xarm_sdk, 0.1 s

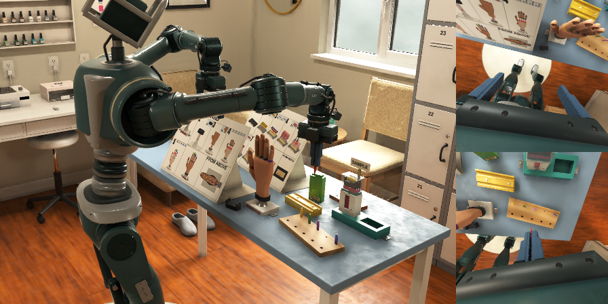R 561 -236 248, -1 -2 -100, 50 -86 1, 2. L 336 65 356, 0 0 -100, 21 -98 0, 110. Base. Camera -262 -1443 806, 38 86 -35, 92 -40 1
right.set_servo_cartesian([561.0, -235.8, 248.2, 179.3, 1.0, 30.3])
right.set_gripper_position(16)
left.set_servo_cartesian([335.7, 65.0, 355.8, -180.0, 0.2, 12.3])
left.set_gripper_position(847)
base.move(0.0, 0.0, 0.0)

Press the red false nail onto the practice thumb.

right.set_servo_cartesian([548.2, -191.6, 279.0, 179.4, 1.0, 13.9])
right.set_gripper_position(1)
left.set_servo_cartesian([335.7, 64.9, 356.0, -180.0, 0.1, 12.3])
base.move(0.2, 0.0, 0.0)
